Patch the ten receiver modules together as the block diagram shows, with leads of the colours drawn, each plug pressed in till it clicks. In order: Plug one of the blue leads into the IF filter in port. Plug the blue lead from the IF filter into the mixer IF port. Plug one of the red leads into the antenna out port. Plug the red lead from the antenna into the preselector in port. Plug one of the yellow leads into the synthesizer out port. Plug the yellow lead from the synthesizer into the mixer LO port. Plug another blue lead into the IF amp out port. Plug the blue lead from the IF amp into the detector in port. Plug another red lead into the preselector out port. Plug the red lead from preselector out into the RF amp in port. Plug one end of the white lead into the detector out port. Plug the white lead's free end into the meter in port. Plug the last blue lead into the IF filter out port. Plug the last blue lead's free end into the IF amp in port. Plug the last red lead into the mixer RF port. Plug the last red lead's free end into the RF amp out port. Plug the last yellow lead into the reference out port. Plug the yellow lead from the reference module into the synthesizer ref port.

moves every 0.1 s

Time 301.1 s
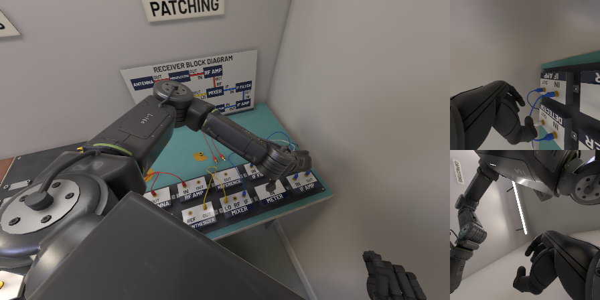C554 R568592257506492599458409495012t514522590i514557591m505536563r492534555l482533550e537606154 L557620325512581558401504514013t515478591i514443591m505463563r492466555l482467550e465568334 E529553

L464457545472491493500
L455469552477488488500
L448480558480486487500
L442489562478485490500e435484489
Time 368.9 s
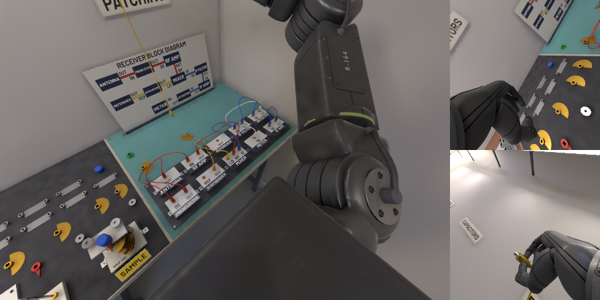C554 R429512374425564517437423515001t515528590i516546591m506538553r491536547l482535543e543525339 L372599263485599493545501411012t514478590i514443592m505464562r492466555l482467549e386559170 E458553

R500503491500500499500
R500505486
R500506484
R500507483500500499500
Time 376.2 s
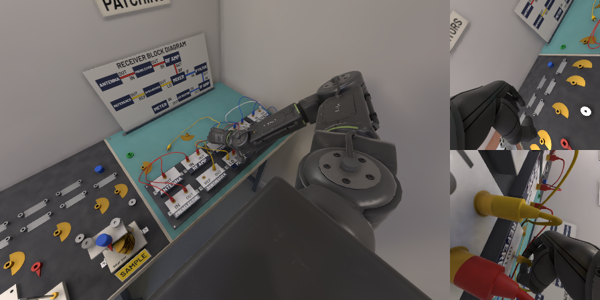C554 R490638370495557582400500494001t513529589i516547591m506538553r491536547l482535543e573563335 L372599263485599493545500411012t514478590i514443592m505464562r492466555l482467549e386559170 E458553

R504502492
hold
hold
hold
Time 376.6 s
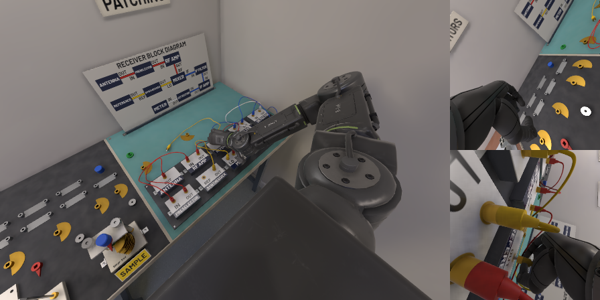C554 R490638369495557582400500494001t513529590i515547592m506538553r491536547l482535543e573563334 L372599263485599493545501411012t514478590i514443592m505464562r492466555l482467549e386559170 E458553

R503503498499500502500t504517491i504483489
R504504498499500504500t505526482i506476479m500500501
R505506498499500505500t507530476i508473473
R505508498499500505500t508529475i508472472
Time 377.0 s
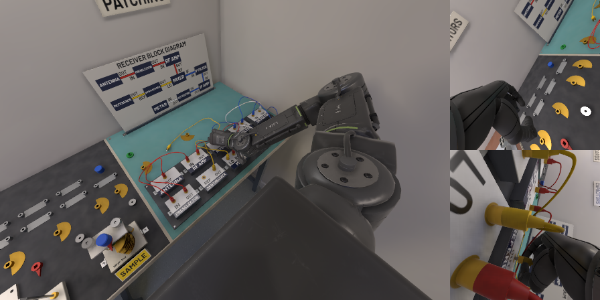C554 R491639369492557582400495494000t511532589i515549592m506538553r491536547l482535543e574564334 L372599263485599493545501411012t514478590i514443592m505464562r492466555l482467549e386559170 E458553

R505509498
R504509498t509527476m500500499
R504509498
R504509499500500500500
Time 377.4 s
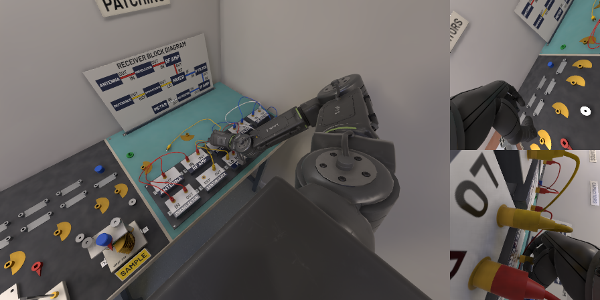C553 R491640369491557582400493494000t509534588i515550592m506538553r491536547l482535543e574565334 L371600263485599493545501411012t514478590i514443592m505464562r492466555l482467549e386559170 E458553

R504508499
R504508499
hold
hold
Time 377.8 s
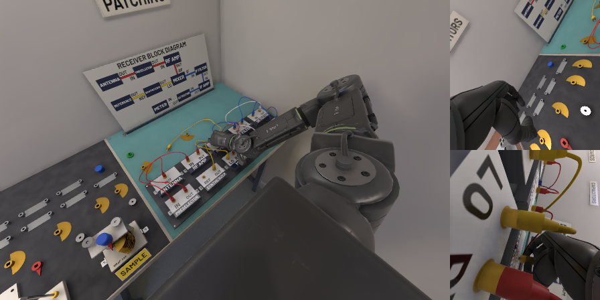C553 R491640369491556582400492494000t508534588i515551592m506538552r491537547l482535543e574565335 L371600264485599493545501411012t514478590i514443592m505464562r492466555l482467549e386559171 E458553

R505506500499500500500
R507506500
R508505500498500501500
R508506500
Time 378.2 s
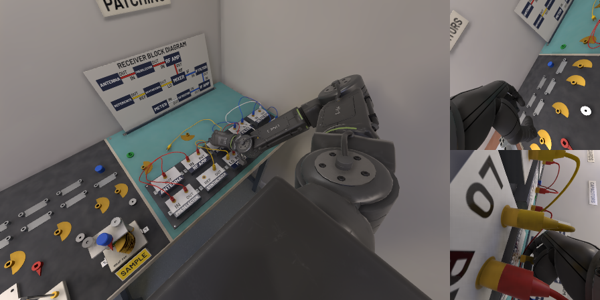C553 R492640369490557581401491494000t509535588i515552592m506538552r491537547l482535543e575565334 L372600264485599493545501411012t514478590i514443592m505464562r492466555l482467549e386559171 E458553

R507507500
R504507500
R502506500500499500500t509523479i509467471
R500507500
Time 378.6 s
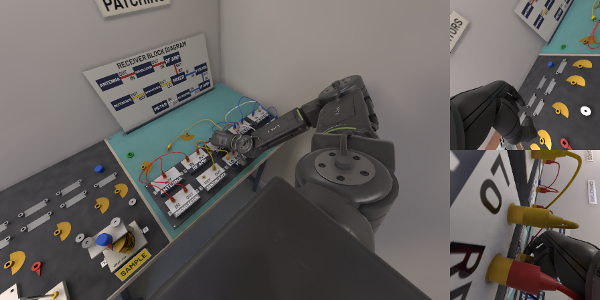C553 R492641369490557581401490494000t510536588i515553592m506538552r491537547l482535543e575565334 L372599263485599493545501411012t514478590i514443592m505464562r492466555l482467549e386559170 E458553

R500507501
R499507501
hold
R500507501499500499500
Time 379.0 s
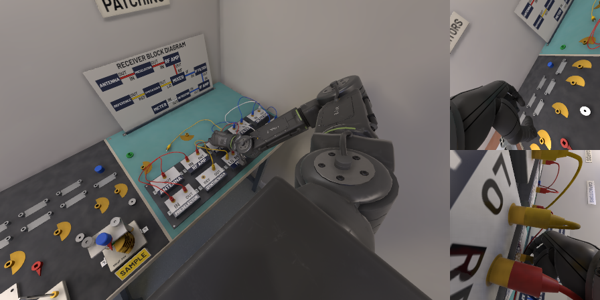C553 R491641370489557581401490494000t510536588i515552591m506538552r491537547l482535543e573566335 L371599264485599493545501411012t514478590i514443592m505464562r492466555l482467549e385559171 E458553

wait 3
R500508501
R500509501
hold
R499510501
hold
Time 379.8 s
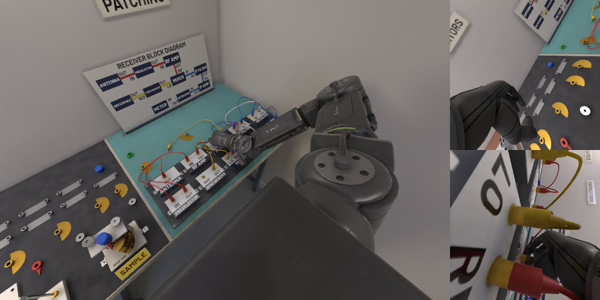C553 R491641370489557581401490494000t509535588i515552591m506538552r491537547l482535543e573566335 L371599264484599493545501411012t514478590i514443592m505464562r492466555l482467549e385559171 E458553

hold
hold
R502503501500500499500
R505497500500500500500i508469474
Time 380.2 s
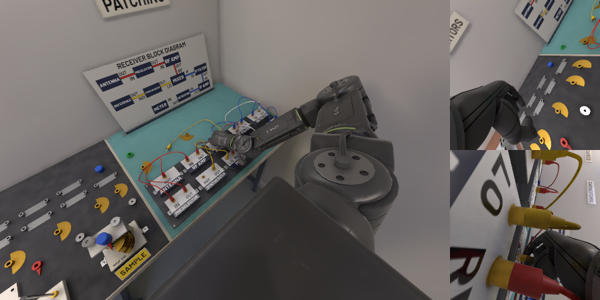C553 R491641370489557581401489494000t509535588i515552591m506538552r491537547l482535543e573566335 L371599264484599493545501411012t514478590i514443592m505464562r492466555l482467549e385559171 E458553

R505496500501500500500t509517488i506474482m500500502r500499501l500500501
Rt506502498i502489495m500500504r500499503l500499502
Rt503489502i499503500m500499507r500499504l501498506
Rt502487502i499506500r500498507l500499504
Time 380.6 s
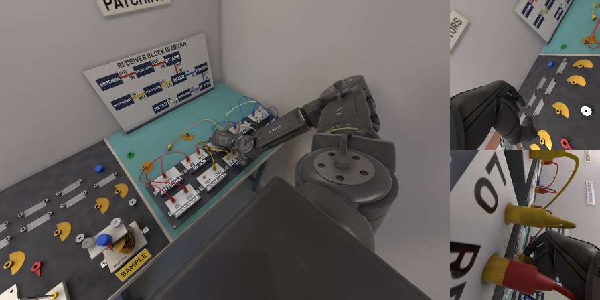C554 R493640369489557581401490493004t514529589i515554592m506537557r492535551l482533547e576565333 L372599263485599493545500411012t514478590i514443592m505464562r492466555l482467549e386559170 E458553

Rt501488502i499506500m500500505
Rt501495501i500504500r500499503l500500501
Rm499500503r500500502l501500501
Rt500501500m499500503l501500501
